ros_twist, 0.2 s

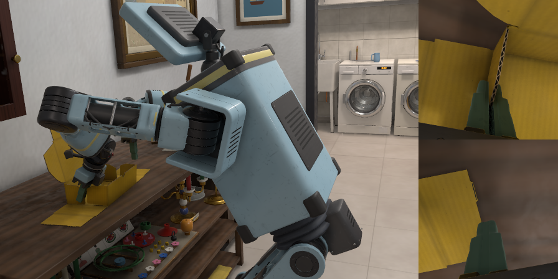R 604 -275 852, -1 -1 -100, 14 -99 1, 0. L 566 116 830, 47 4 -88, 9 -100 0, 2. Base. Camera -366 1176 1344, 39 -89 -25, -92 -39 -5

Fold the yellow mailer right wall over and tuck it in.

right_twist: {linear: {x: 0.003, y: -0.017, z: -0.137}, angular: {x: 0.00, y: 0.00, z: 0.00}}
right_gripper: {position: 0.000}
left_twist: {linear: {x: 0.000, y: 0.000, z: 0.000}, angular: {x: 0.00, y: 0.00, z: 0.00}}
left_gripper: {position: 0.000}
cmd_vel: {linear: {x: 0.000, y: 0.000}, angular: {z: 0.00}}
